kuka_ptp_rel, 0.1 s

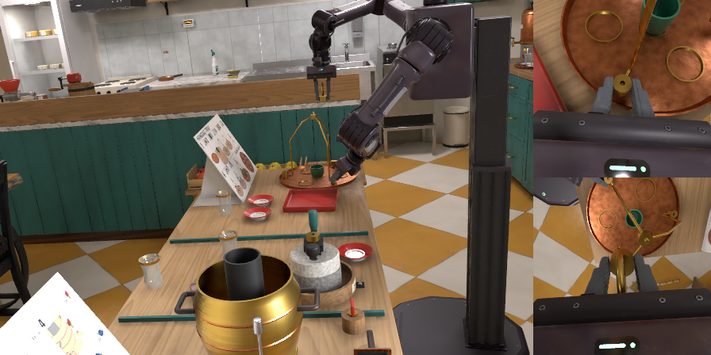R joints 128 48 -125 109 -76 21 -132, 464 -246 327, 1 0 -100, 99 15 1, 32. L joints 42 14 -105 90 14 -55 -111, 413 -125 36, 62 -34 -71, -48 -88 0, 23. Torso joints 818. Base. Camera 88 1716 651, 29 -91 -30, -96 -28 -10

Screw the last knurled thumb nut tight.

R: GRIP(21.7)
L: PTP_REL {A1 -0.01, A2 0.21, A3 0.22, A4 0.13, A5 -0.54, A6 0.35, A7 -0.06}
L: GRIP(15.9)
